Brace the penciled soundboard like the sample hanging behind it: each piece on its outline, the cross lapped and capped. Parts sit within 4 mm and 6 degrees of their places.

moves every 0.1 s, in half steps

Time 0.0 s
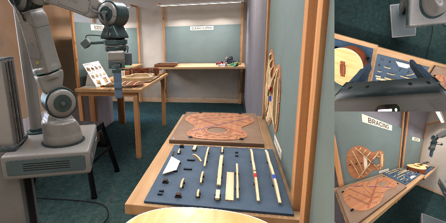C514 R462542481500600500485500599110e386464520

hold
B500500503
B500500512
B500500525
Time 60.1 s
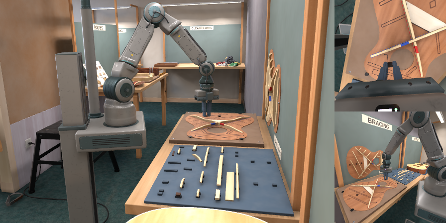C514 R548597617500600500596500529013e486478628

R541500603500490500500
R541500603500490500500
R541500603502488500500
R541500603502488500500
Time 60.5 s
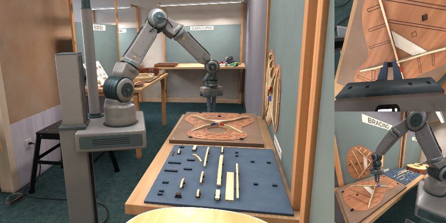C514 R557597642500600500593500537013e489484638

R541500602502490500500
R539502604500490500500
R541502603500488500500
R541502603502488500500
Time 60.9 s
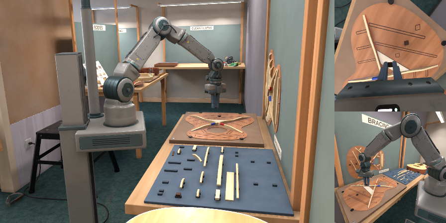C514 R566597664500600500589500545013e493493647

R541506602502490500500
R540514598502490500500
R534524589502490500500
R528528572502492500500
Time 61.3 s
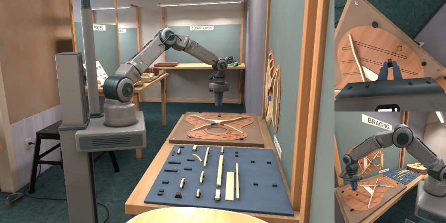C514 R574599685500600500586500551013e499506655

R521526551502494500500
R516524535500496498500
R509516521500498498500
R505510511500498500500
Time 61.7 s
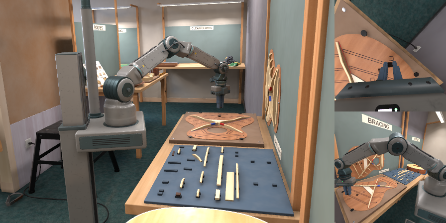C514 R577604694500600500584500554013e503515658

hold
hold
hold
hold
hold
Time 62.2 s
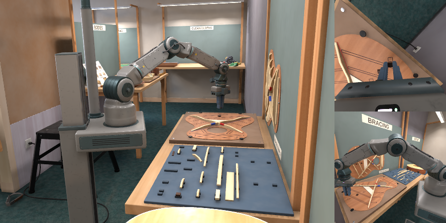C514 R577605694500600500584500555013e504516658

R500512500500500498500e493504508
R498522500e492510512
R498528500500500498500e497510507
R500528498e501510504
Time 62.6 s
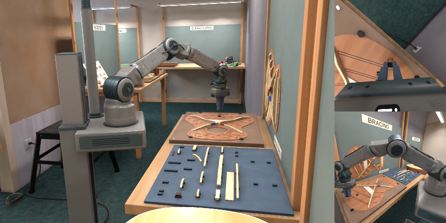C514 R577609694501600500584499555013e503518660

R500524498
R500520500
R500514500
R500510500
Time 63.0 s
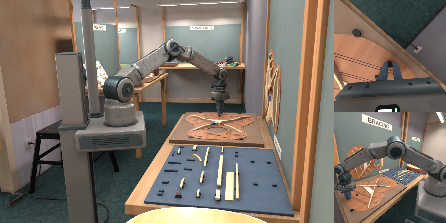C514 R577613694501600500584499555013e504520661

hold
R500502500
hold
hold
R500502500500500500513
